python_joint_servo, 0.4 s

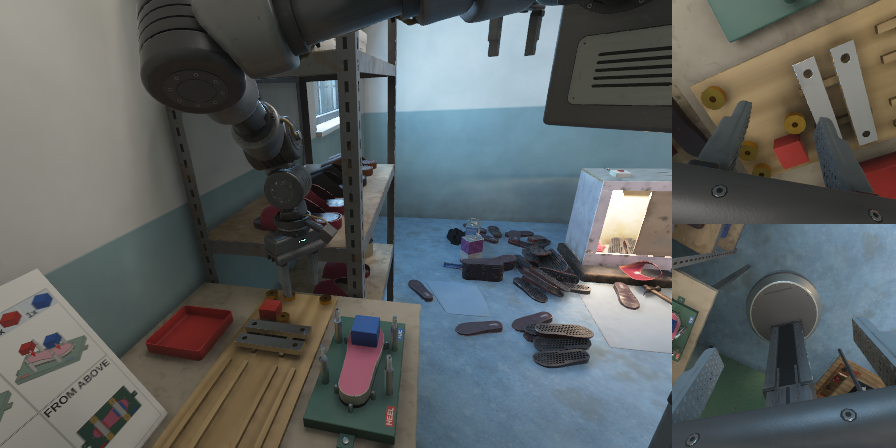R joints 154 7 -129 125 -32 39 -154, 378 -88 537, 0 0 -100, 0 -100 0, 110. L joints 72 59 -109 100 -57 -14 -41, 415 433 118, 0 -1 -100, -19 98 -1, 54. Torso joints 942. Base. Camera -138 632 488, 82 -43 -38, -48 -87 -6
right.servo_j([2.693, 0.125, -2.253, 2.178, -0.551, 0.679, -2.693])
right.gripper.move(0.110)
left.servo_j([1.256, 1.038, -1.898, 1.751, -1.000, -0.252, -0.719])
left.gripper.move(0.054)
torso.move(0.942)
base.move(0.000, 0.000, 0.000)

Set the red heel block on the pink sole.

right.servo_j([2.696, 0.125, -2.252, 2.178, -0.551, 0.682, -2.692])
left.servo_j([1.220, 0.916, -1.826, 1.320, -0.999, -0.083, -0.380])
base.move(0.000, 0.000, -0.001)
